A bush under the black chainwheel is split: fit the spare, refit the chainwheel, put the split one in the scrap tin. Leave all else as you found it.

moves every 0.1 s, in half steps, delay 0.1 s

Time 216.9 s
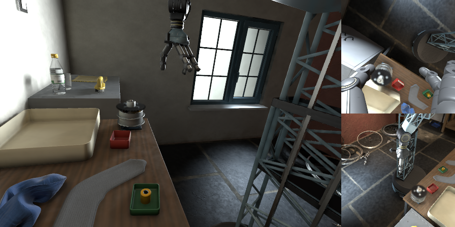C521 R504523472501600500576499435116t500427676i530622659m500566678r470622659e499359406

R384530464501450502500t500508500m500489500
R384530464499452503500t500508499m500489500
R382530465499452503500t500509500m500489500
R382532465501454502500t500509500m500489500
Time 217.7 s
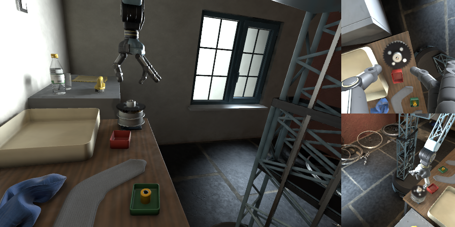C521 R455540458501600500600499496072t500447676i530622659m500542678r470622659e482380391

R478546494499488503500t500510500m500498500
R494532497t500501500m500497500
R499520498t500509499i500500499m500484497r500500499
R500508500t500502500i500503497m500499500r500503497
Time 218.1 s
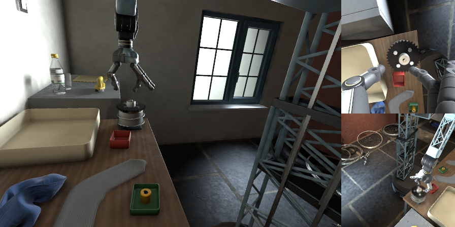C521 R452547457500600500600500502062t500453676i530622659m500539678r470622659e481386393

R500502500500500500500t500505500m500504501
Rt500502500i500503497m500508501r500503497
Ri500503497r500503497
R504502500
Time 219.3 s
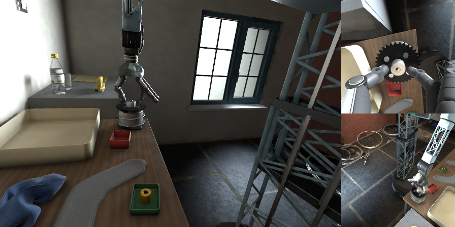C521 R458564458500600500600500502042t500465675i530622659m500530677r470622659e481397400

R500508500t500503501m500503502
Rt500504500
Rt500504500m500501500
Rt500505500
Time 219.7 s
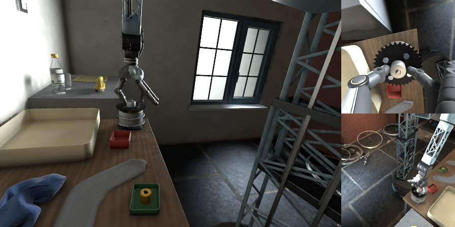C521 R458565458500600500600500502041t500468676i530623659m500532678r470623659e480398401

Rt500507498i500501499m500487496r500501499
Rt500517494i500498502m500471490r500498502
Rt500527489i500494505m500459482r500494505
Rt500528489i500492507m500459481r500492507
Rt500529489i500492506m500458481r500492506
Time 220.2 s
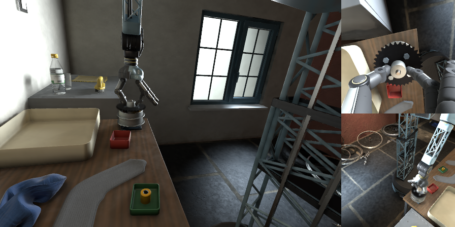C521 R458565458500600500600500502034t500470675i530619662m500528677r470619662e480398401

R500498500i500493505r500493505
Ri500494504r500494504
Ri500494504r500494504
hold
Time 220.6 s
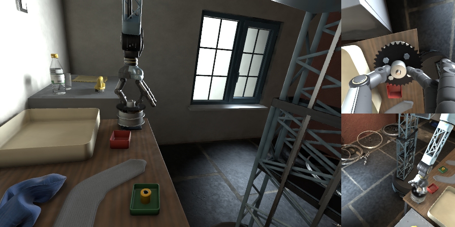C521 R458565458500600500600500502034t500471675i530610669m500528677r470610669e480398401

Ri500496502r500496502
hold
Ri500497501r500497501
Rt500528489i500496502r500496502
Ri500495503r500495503
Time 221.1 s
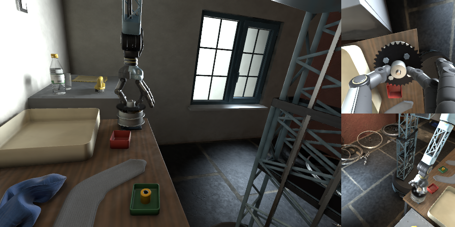C521 R458565458500600500600500502034t500471675i530603673m500528677r470603673e480398401

Ri500495503r500495503
hold
hold
R500484500
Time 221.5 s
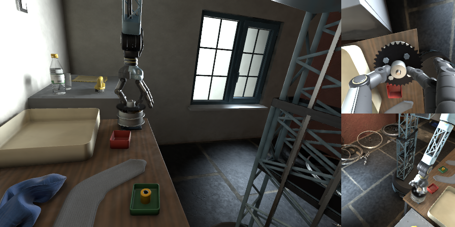C521 R458565458500600500600500502034t500471675i530598676m500528677r470598676e480398401

R500470500
R500450500
R499434498
R488418491t500527489i500500499m500459481r500500499
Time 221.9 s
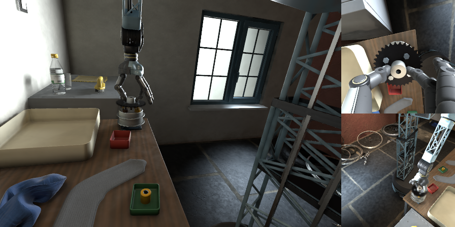C521 R458556458500600500600500502034t500471675i530598676m500528678r470598676e481391399

R472414480
R442438460t500526490i500499500m500460482r500499500
R415468443i500498501r500498501
R399490432
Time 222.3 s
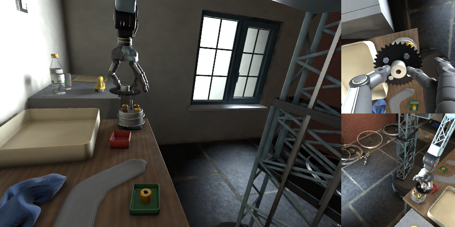C521 R449544453500600500600500502034t500471675i530597675m500528678r470597675e481383391

R397498431
R397500431
R398500433
R397500431
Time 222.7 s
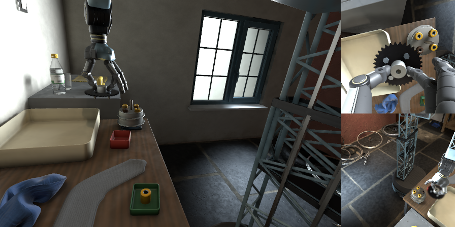C521 R424545437501600500600499502034t500471675i530595676m500528678r470595676e474393373

R397500431
R399506432
R400516433
R408538438
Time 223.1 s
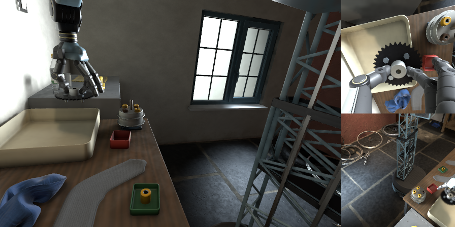C521 R402547422501600500600499502034t500471675i530595676m500528678r470595676e471406364

R416558445
R439584459
R460602475
R482608490
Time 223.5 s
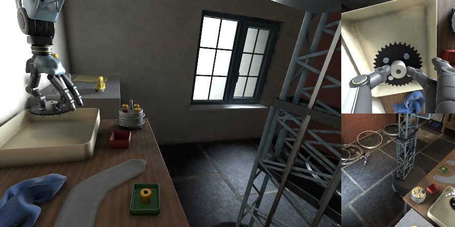C521 R389561413502600500600498502034t500471675i530595676m500528678r470595676e470423364

R495600499
R502578503
R502558503t500520493m500469488
R499534503t500507498m500489497
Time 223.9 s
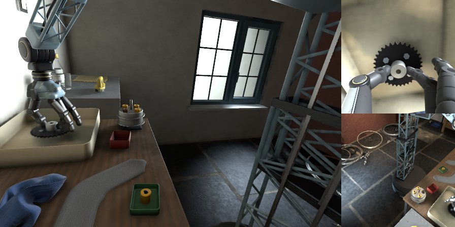C521 R387581412501600500600499502034t500471675i530595676m500528678r470595676e473446369

R502520503t500499500m500499500
Rm500500499
R503502501
Rt500500499m500501500
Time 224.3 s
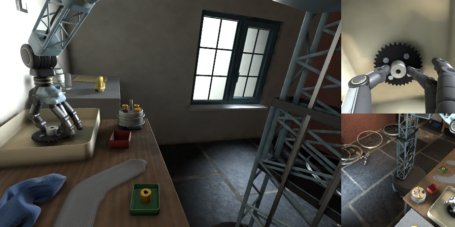C521 R387585412500600500600500502038t500468676i530595676m500530678r470595676e474451371

Rt500498500m500502500
Rt500493500i500510495m500507500r500510495
Rt500492500i500517491r500517491
Rt500494500i500520488m500504500r500520488
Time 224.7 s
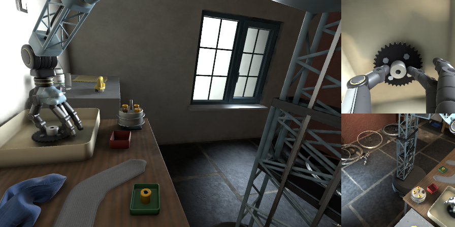C521 R387585412500600500600500502046t500465675i530600674m500534678r470600674e474451371

R500500500t500498500i500515489r500515489
Ri500512491r500512491
Ri500509493r500509493
Ri500506495r500506495
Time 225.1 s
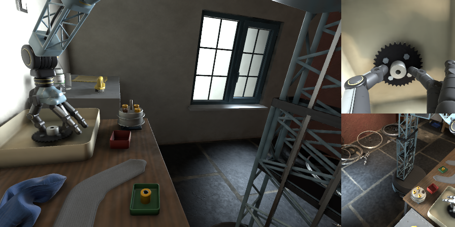C521 R387585412500600500600500502052t500461675i530621660m500536678r470621660e474452372

hold
R500492500
R500480500i500502498r500502498
R502454499500502500500i500503497r500503497
R503422501
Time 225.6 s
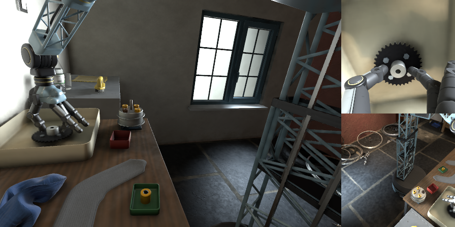C521 R387583412500600500600500502052t500461675i530622659m500536678r470622659e473446370

R514400508500506500500e481400456
R532390518502510499500e486388448
R556396532502514499500t500503500i500502498m500497500r500502498
R579412547499516498500t500504500m500496500
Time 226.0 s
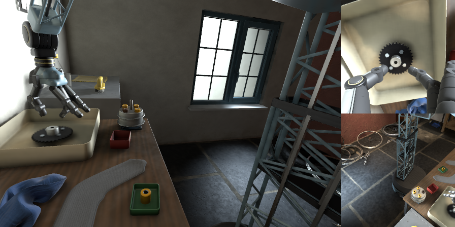C521 R391565414499600500600501498052t500461675i530622659m500536678r470622659e470428362

R596440557499516498500t500504500m500496500e503408498
R605464564501516497500t500504500i500503497m500496500r500503497e507428508
R608480561501518497500t500504500m500496500
R612490564501520497500t500502500m500496500
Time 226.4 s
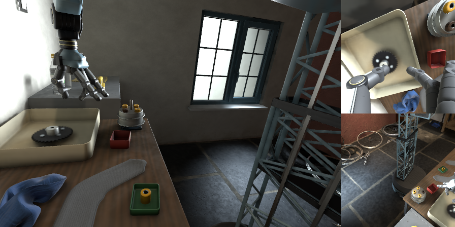C521 R409551425499600500599501486043t500465675i530621660m500532678r470621660e471406361

R614498567501518497500t500510498i500501499m500484496r500501499
R613502566499516498500t500502500i500504496m500500501r500504496
R606500561499514498500t500506499i500503497m500493498r500503497
R594502553499512498500t500497501i500505496m500507502r500505496
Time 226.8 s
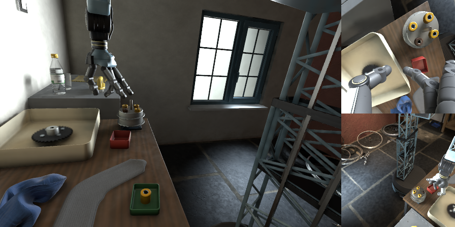C521 R433550439499600500596501473027t500471675i530620661m500522676r470620661e474395371

R577508543501510497500r500503497
R557514534501506497500r500505496
R536518521i500504496r500505496
R521520511499502498500i500503497
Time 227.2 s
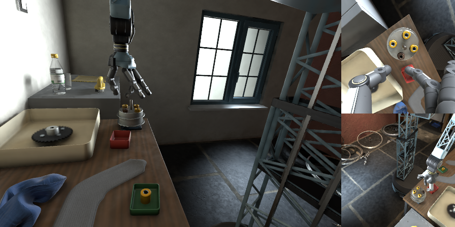C521 R450551448500600500594500466035t500470675i530622659m500528678r470620661e476391381

R508514505r500503497
Ri500504496r500501499
R499500498
hold
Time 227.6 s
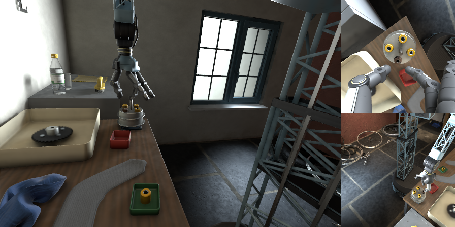C521 R453554450500600499594500465036t500469676i530622659m500529678r470625657e476393383

hold
R500510500
R499524498
R499544498
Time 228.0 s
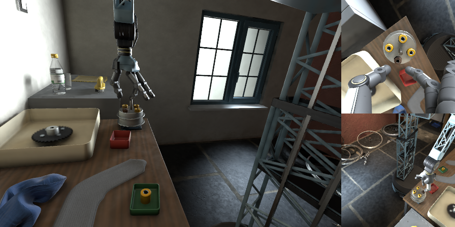C521 R453556450500600500594499465036t500469676i530622659m500529678r470625657e476395384

R500556500
R501554502
R500542500t500501500i500502498m500498500
R499528498501500502500t500504500m500495500
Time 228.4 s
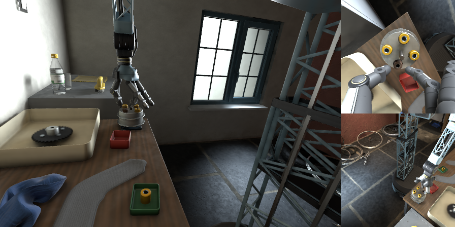C521 R453566450501600499594499465037t500469676i530622659m500529678r470625657e475403386

R499516498
R502508499t500504500i500503497m500495500
Rt500504500m500495500
Rt500504500
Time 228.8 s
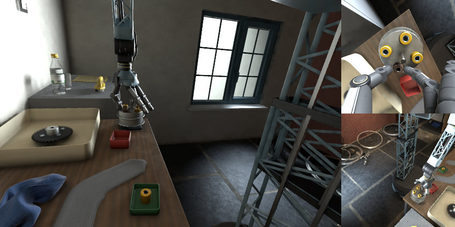C521 R452570450500600500594500465028t500472675i530621660m500524678r470625657e475406387

Rt500504500
Rt500501500m500496499r500499501
Rt500504499i500501499m500491497r500495504
R500500500t500506498i500496503m500487496r500493506
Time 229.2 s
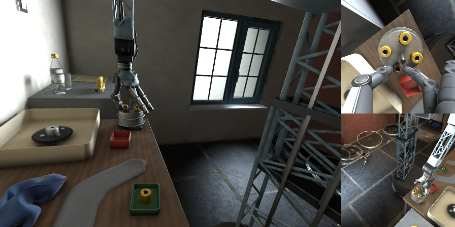C521 R453570450500600500594500465024t500474676i530620661m500522678r470624657e475406387

R500490500i500493505r500493506e499496494
R500476500t500508497i500493505m500488496r500492506e499484487
R500454500i500497502r500492506
R502438496500498500500i500499500r500492506
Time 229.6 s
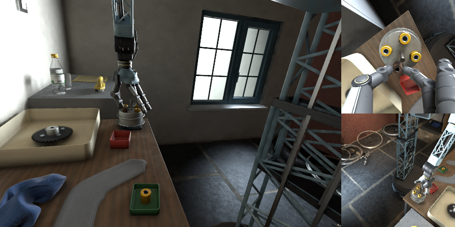C521 R453567450500600500594500465022t500475676i530608670m500520678r470615665e475404386

R510426482500492500500r500492505
R525428460500482500500r500492505
R543452428500472500500
R558484401499464498500i500505497r500494503
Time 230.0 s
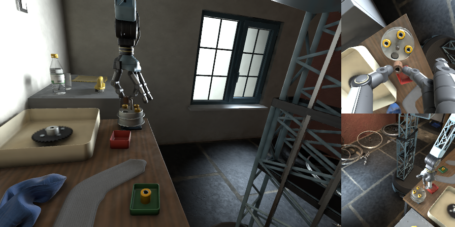C521 R456552444499600500597501474022t500475675i530602674m500520678r470605671e477390382

R565506390499458498500
R563516391499456498500r500495502
R559524403499458498500r500495502
R552530416499464498500r500495502
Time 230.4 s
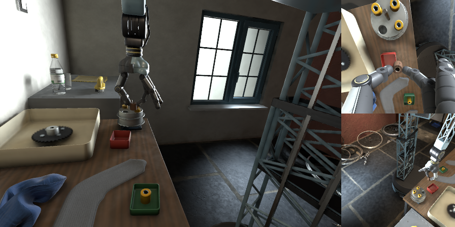C521 R469554421500600500600500505022t500475675i530607671m500520678r470599674e481376382

R543536428499468498500
R533542446497474499500
R527546459497478499500
R524548465498480501500
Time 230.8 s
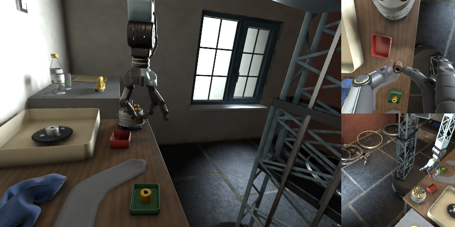C521 R478562407500600500596499527022t500475675i530607671m500520678r470595676e486377397

R519556465498480501500e521562590
R514580473498480501500e505588564
R508594479498482501500e498602552
R506582490500490500500
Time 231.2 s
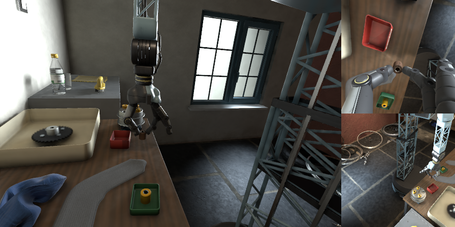C521 R481577400501600500591499541022t500475675i530607671m500520678r470595676e488390414

R502558499t500505499m500493498
R502536499t500501500m500499500
R500518500t500499500m500501500
R501508502
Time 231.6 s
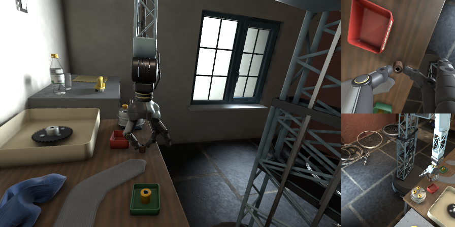C521 R482588400501600500590499544024t500474676i530607671m500521678r470595676e487405418

Rt500499500
Rt500499500m500501500
Rt500495500m500504500
Rt500493500i500508494m500508500r500513493
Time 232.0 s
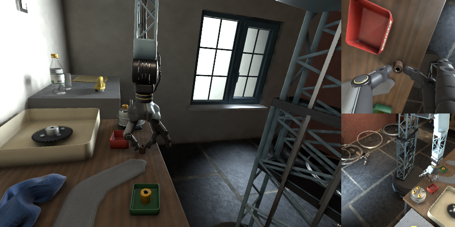C521 R482589400501600500590499544027t500473676i530607671m500523678r470595676e488406419

Rt500495500i500511492m500506500r500517491
R500496500t500499500i500509493r500517490
R500486500i500505496r500515490
R500472500i500507494r500513490
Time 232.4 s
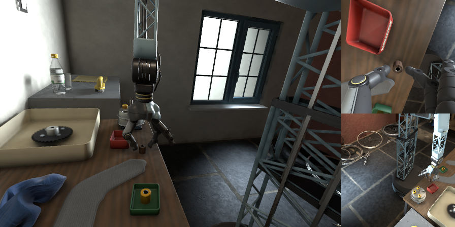C521 R482588400501600500590499544038t500468676i530616665m500529678r470612667e488405419

R501448497i500508493
R503432485500502500500i500507494r500505495
R509434455500506500500
R515450426500508500500
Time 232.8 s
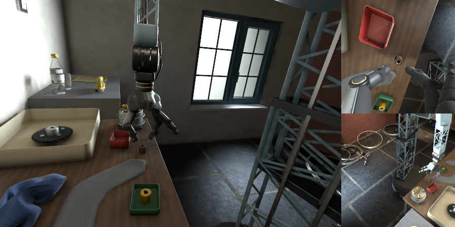C521 R482577398500600500590500543038t500468676i530624658m500529678r470623658e489395417

R518472401500510500500r500501499
R520486388500512500500
R522492385499514498500
R522494385500514500500
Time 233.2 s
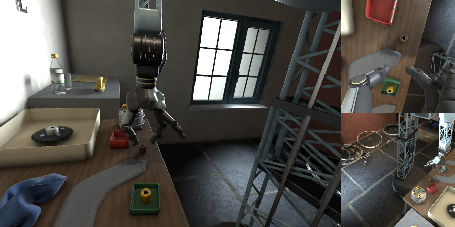C521 R486571376500600501594500535038t500468676i530625657m500529678r470624657e488392415

R522494385500512500500
R521494390498512501500
R516498405498510501500
R516504421497508499500
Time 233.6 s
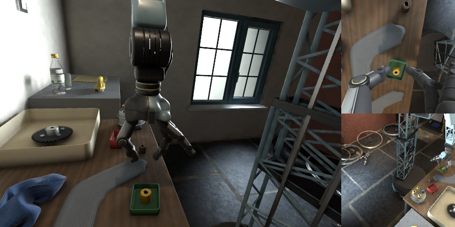C521 R490570353500600500597500526038t500468676i530625657m500529678r470624657e484399409

R512512442
R508518458500502500500
R505518476
R502514492
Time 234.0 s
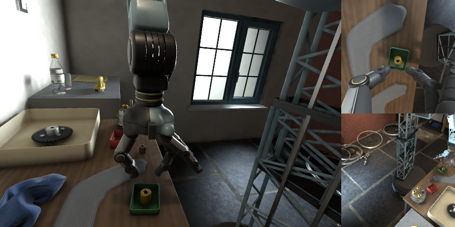C521 R492572341500600500597500523038t500468676i530625657m500529678r470624657e480406403

R500508500
hold
hold
R500502500
R499514505
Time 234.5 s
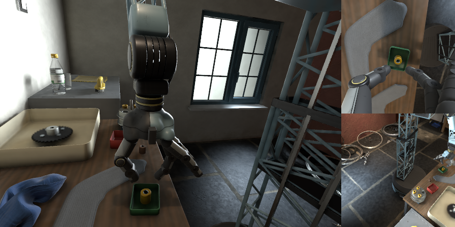C521 R492574341500600500597500523038t500468676i530625657m500529678r470624657e479408403

R498530508
R499548505
R498558501t500502500m500497500
R500548500t500505500m500494500e500552504
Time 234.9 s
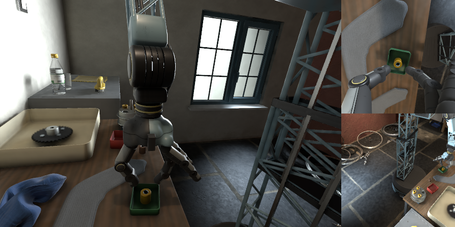C521 R492580342500600500597500523038t500468676i530625657m500529678r470624657e479414403

R500530500t500505500
R501512502t500505500m500494500
R500502500t500505500m500495500
Rt500501500m500497499
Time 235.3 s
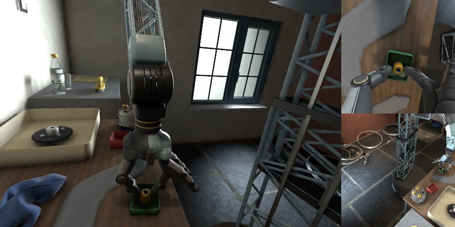C521 R492587342500600500597500523027t500473676i530625657m500523678r470624657e479421403

Rt500504499i500497502m500493498r500499501
R500498500t500506498i500493506m500489496r500496504
R500486500t500508497i500493506m500488496r500493506
R500470500t500509497i500492506r500492506
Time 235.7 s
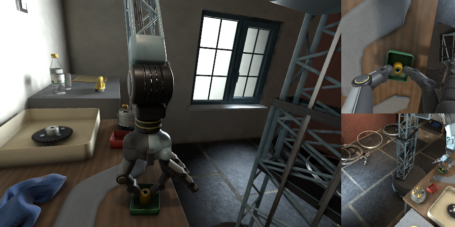C521 R492587342500600500597500523022t500475676i530620661m500520678r470622659e479421403

R499440503500502500500i500492506r500492506
R495414512500506500500i500492506r500492506
R486404536500508500500i500492505r500492505
R476410565499512498500i500492505m500491497r500492505
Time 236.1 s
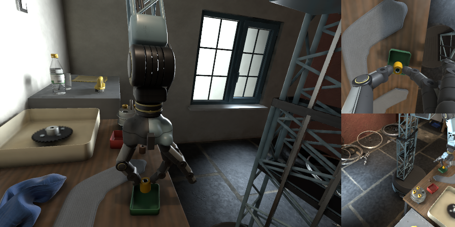C521 R491573344500600500598500520010t500480674i530611668m500513676r470612667e482404406

R466430592499514498500t500497502i500513490m500508503r500514489e543398545
R461454607500516500500e544420546
R474478574i500515489m500509503r500514490e527456526
Ri500507494e509486507
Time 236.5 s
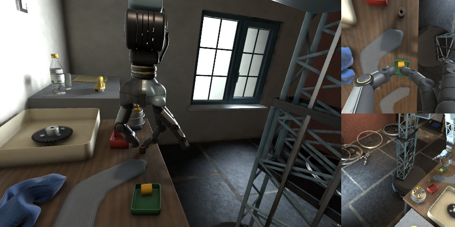C521 R485560360500600500599500511013t500480675i530618663m500516677r470620661e489388413

hold
R499500498500500500500t500498500m500501500
R504502495t500495500m500504500
R510506485t500492500m500508500
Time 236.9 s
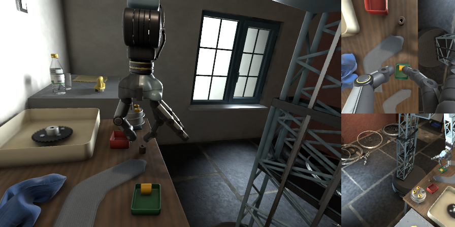C521 R484559364500600500599500510018t500478676i530624657m500520678r470625657e490386414

R518518464t500491500m500509500
R524528446
R527540444502500499500
R526548450
